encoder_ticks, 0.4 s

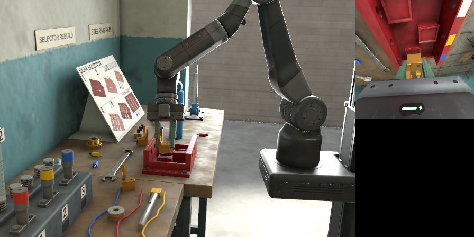R joints -17 33 89 31 55 -85, 506 176 79, -3 44 -90, -99 9 7, 34. Torso joints 398. Base. Camera 415 1327 477, 5 -96 -27, -100 -6 3
1858,2428,3063,2406,2676,1081,34,398,0,0,2048

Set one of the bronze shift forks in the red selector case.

1851,2447,3059,2393,2670,1093,1,398,0,0,2048
